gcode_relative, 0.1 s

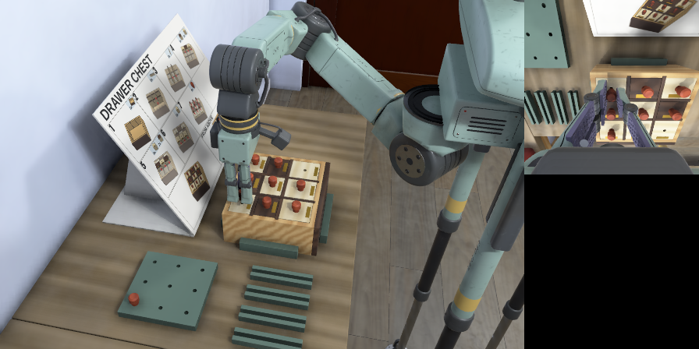R 557 153 109, 0 0 -100, 0 -100 0, 15. Base. Camera 383 802 720, 16 -74 -65, -98 -21 0

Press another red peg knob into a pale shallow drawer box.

G91 G1 X0.1 Y-0.5 Z-4.3 A0.0 B0.0 C0.0 S8.1
